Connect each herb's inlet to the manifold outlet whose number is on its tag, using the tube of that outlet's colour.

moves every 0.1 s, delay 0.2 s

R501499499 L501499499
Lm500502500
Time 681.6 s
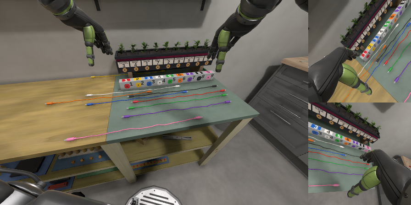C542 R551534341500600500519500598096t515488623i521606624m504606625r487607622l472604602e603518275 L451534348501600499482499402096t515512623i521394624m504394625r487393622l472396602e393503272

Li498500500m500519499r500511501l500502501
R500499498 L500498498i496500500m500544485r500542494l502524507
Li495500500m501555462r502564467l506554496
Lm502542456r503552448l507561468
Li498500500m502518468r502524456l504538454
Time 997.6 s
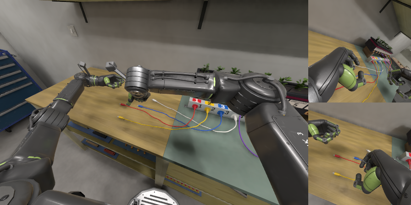C542 R472582341456589507536511593008t517530606i518564608m506543574r490540566l478539560e559541302 L451583377583521448447500415009t518470606i518436608m506457574r490460566l479461559e402578308

B505530501
B504523501
B503515500
B502508500
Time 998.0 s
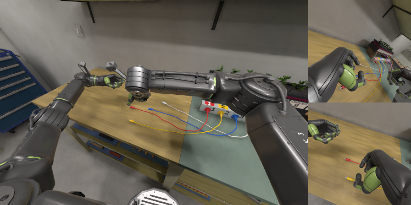C542 R472582341456589507536511593008t517530606i518564608m506543574r490540566l478539560e561541301 L451584377583521448447500415009t518470606i518436608m506457574r490460566l479461559e404578307

hold
hold
hold
hold
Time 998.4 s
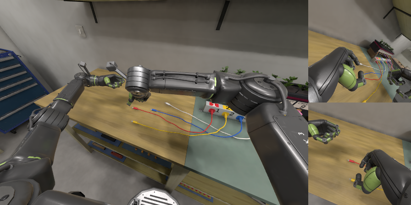C542 R472582341456589507536511593008t517530606i518564608m506543574r490540566l478539560e561541301 L451583377583521448447500415009t518470606i518436608m506457574r490460566l479461559e404578307

hold
hold
hold
hold
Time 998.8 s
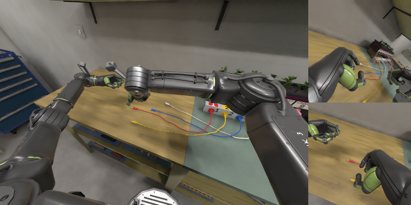C542 R472582342456589507536511593008t517530606i518564608m506543574r490540566l478539560e560541301 L451583377583521448447500415009t518470606i518436608m506457574r490460566l479461559e404578307

R501508498 L504498506
R501518497 L506499513500501500500
R501524497 L508499513
R502526497 L507499510
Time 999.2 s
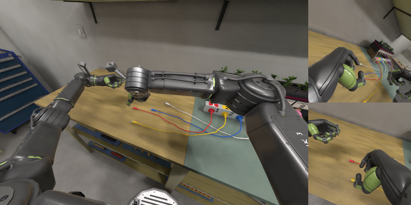C542 R472585342456589507536511593008t517530606i518564608m506543574r490540566l478539560e561543302 L451583379583521448447500415009t518470606i518436608m506457574r490460566l479461559e410575312

R501528496 L505498506e537473521
R500534495e498525502 L504496500e529478515
R501539495e498536501 Le512490507
R501540495e499543499 L500498496500500501500
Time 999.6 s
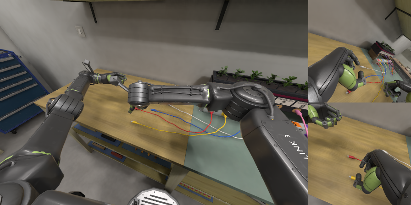C542 R472597341456589507536511593008t517530606i518564608m506543574r490540566l478539560e561552302 L453583384582520447446501416009t518470606i518436608m506457574r490460566l479461559e422566319

R500535496e499538497
R500528496e499532496
R501519497501500500500e498525496
R501510498e500516497
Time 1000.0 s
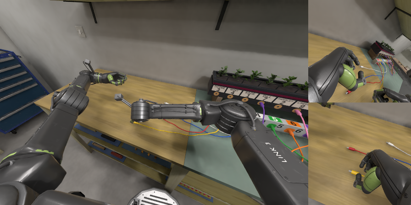C542 R471615339456589507536511593008t517530606i518564608m506543574r490540566l478539560e561568301 L453583384582521447446500416009t518470606i518436608m506457574r490460566l479461559e423565319

hold
L502499496
Le497504498
hold
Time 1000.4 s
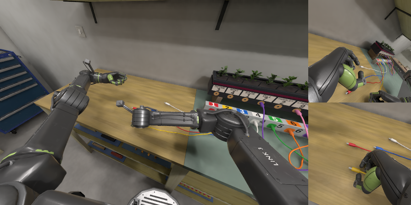C542 R472618339456589507536510593008t517530606i518564608m506543574r490540566l478539560e560572301 L453583384582521447446500416009t518470606i518436608m506457574r490460566l479461559e424564320

R501499498
hold
R501500500
R500505503
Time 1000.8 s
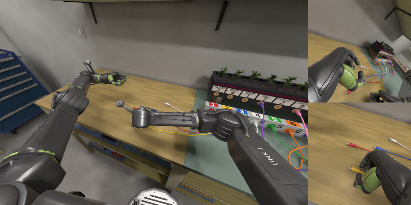C542 R472618339456589507536510593008t517530606i518564608m506543574r490540566l478539560e561572301 L453584384582521447445500416009t518470606i518436608m506457574r490460566l479461559e423565319

R500511506
R500514505500499500500
R500515503e497514497
R500513500e497517496 Le500501500
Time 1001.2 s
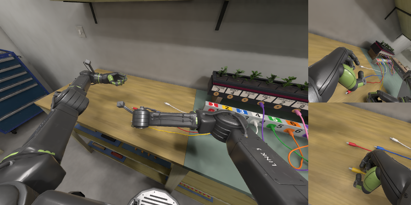C542 R471622341456589507536511593008t517530606i518564608m506543574r490540566l478539560e560574300 L453584384582521447445500416009t518470606i518436608m506457574r490460566l479461559e423565319

R501509498e498515496 Le494505498
R501504498 Le492506497
Le494505497
hold
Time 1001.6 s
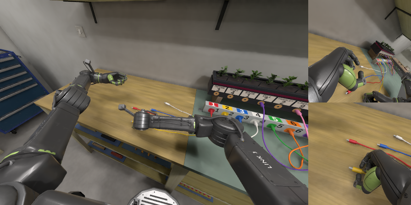C542 R471626342455589507536510593008t517530606i518563607m506543574r490540566l478539560e559579299 L453583384582521447445500416009t518470606i518436608m506457574r490460566l479461559e424564320

Ri499501502
Ri499502502
Rt500505500i500497502
hold
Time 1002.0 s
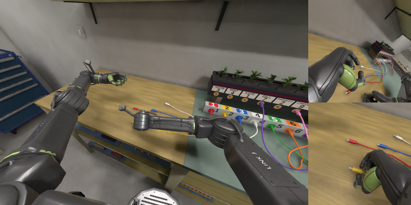C542 R471627342456589508536510593008t517530606i518563606m506543574r490540566l478539560e559579299 L453584384582521447445500416009t518470606i518436608m506457574r490460566l479461559e423566319

R500502497i500497501
Rt500502500i500496501
R500501497t501499499i500499500r500500499
R500500497t501502498i501496499m500500498r500500498l501500498
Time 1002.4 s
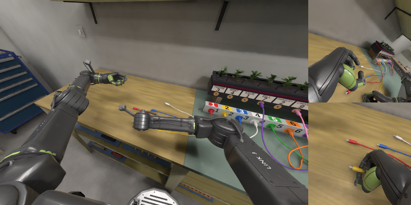C542 R471626342456589508536510593002t517534607i518560607m506543574r490540566l478539560e559579299 L453584384582521447446500416009t518470606i518436608m506457574r490460566l479461559e423565319

R500499497t501506496i501494497m500500497r500500497l501500497
Rt501508496i501493497m500500497r500500497
Rt500506498i500495498m500500497r500500497l501500497
Rt500503500i500497500m500500497r500500497
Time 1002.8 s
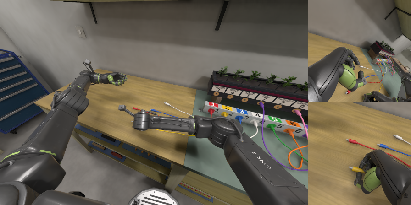C542 R471627342456589507536510593001t518535605i519558607m506543572r490540564l479539558e559579299 L453584384582521447445500416009t518470606i518436608m506457574r490460566l479461559e423565319

Rm500500497r500500497l500500498
R501494499t501504499i501496499m500500497r500500497l500500498
R501482499t501504498i501496498m500500497l500500498
R501468500t500506497i501494497m500500497r500501497l500501498
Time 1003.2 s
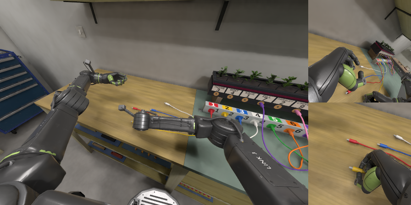C542 R471626342456589507536511593001t517534606i518559608m506543568r490540561l479539555e559579299 L453584384582521447446500416009t518470606i518436608m506457574r490460566l479461559e423565319

R501456500m500500497l500501498e500477506
R507450499500503501500m500501498e504467507 Le498502499
R518452499499508502500t501505498m500501498r500501498l500501499e512464506
R528462500498511503500t501506498m500501499l500501499e518474502 L504500497e489508494
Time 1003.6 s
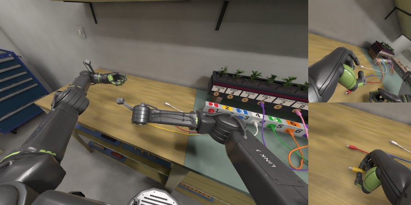C542 R472611342455589507536511593001t517535606i518558607m506543564r490541558l479540552e561569301 L453584384582521447446500416009t518470606i518436608m506457574r490460566l479461559e423565319

R532473500498511504500t501507497i501493497m500501499r499501499l500501499e522487498 L513498496e474520488
R533481500498510503500t501508496i501492496r499502499e522493497 L518499493
R538484501498510503500t501507497i501493497 L527497492
R545486501497512503500t501505498i501495497 L540498490
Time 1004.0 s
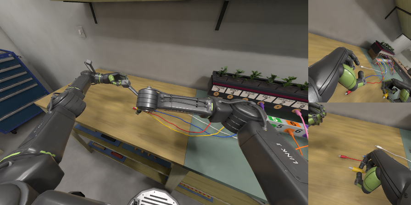C542 R483597342453587512550515586002t517535606i518558608m506545563r490542556l478541551e570561301 L456584383582521446445500416009t518470606i518436608m506457574r490460566l479461559e414572315

R551487500497513504500 L549497489
R552490500498513504500t501506498e536499486 L552499488e500511495
R551493499498513504500t501505498e535499484 L552499488e504508498
R550494498497513503500e534501482 L550498488e508507501
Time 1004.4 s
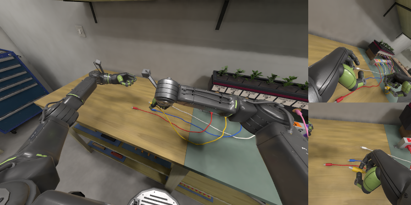C542 R503590343451585518563521575002t517535606i518558607m506545563r490543556l478541551e586560296 L474583380582521446445500416009t518470606i518436608m506457574r490460566l479461559e411578311

R550495496497512503500e533502480 L550499488e512508503
R551495496498513504500e534501478 L551498488e515506505
R552496495498513504500 L551499488e517505506
R552496495497513504500 L551498489e520504507
